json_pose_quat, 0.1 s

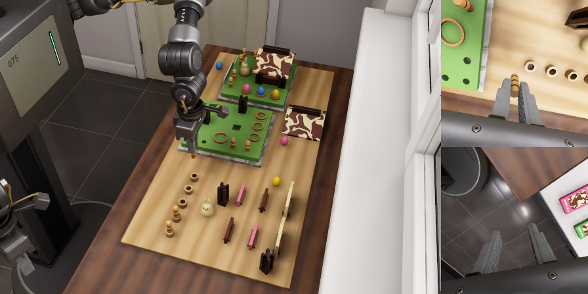R 339 -416 209, 0 0 -100, 94 -34 0, 40. L 508 73 114, 1 0 -100, 4 -100 0, 12. Camera 857 -702 1006, -22 65 -73, 94 33 0
{"right": {"position": [0.339, -0.416, 0.209], "rotation": [0.001, -0.820, -0.573, 0.001], "gripper": 0.040}, "left": {"position": [0.508, 0.073, 0.114], "rotation": [0.001, 1.000, 0.022, 0.003], "gripper": 0.012}}

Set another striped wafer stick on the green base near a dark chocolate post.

{"right": {"position": [0.339, -0.415, 0.210], "rotation": [0.001, -0.820, -0.573, 0.002]}, "left": {"position": [0.484, 0.138, 0.122], "rotation": [0.002, 1.000, 0.027, -0.001], "gripper": 0.011}}
